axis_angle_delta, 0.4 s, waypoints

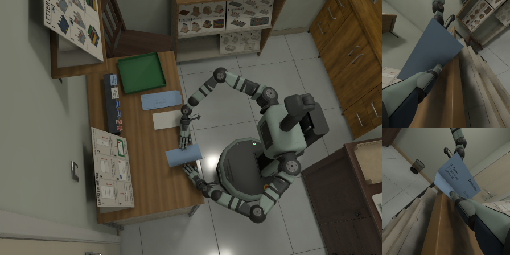R 555 -139 790, 7 24 -97, 26 93 25, 25, tips 46 87 63, 22 120 82, 3 130 85, -14 120 84. L 551 107 796, 10 -21 -97, -43 87 -24, 25, tips 46 -87 62, 23 -121 81, 4 -129 86, -15 -121 82. Base. Camera 761 473 2589, -13 -35 -93, -98 19 7

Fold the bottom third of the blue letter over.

right position: -0.1 0.0 -1.0; rotation: -0.55 0.79 -0.26 0.2; gripper: 2.5; index: 0.0 -0.1 0.0; middle: 0.1 -0.1 0.0; ring: -0.1 0.3 -0.4
left position: 0.0 0.0 0.0; gripper: 2.5; thumb: 0.0 0.0 0.0; index: 0.0 -0.1 -0.1; middle: 0.0 0.0 0.0; ring: 0.0 0.0 0.0
base: 0.0 0.0 0.0
